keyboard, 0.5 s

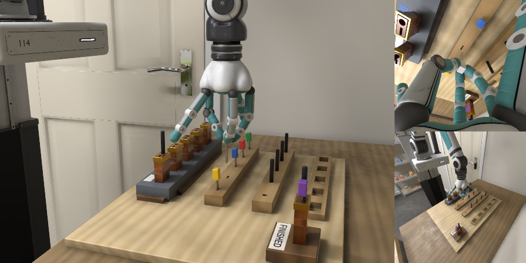R 56 215 807, 0 100 0, 74 0 -68, 9, tips 0 -12 146, 110 -36 132, 8 11 147, -8 10 146, -110 -36 132. Base. Camera 343, 0 25 97, 100 1 0

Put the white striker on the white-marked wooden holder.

> a31 r102 s8 i1 x9 thumb 0 2 -1 index -8 3 6 middle -2 -3 -1 ring 1 -2 0 little 8 3 6
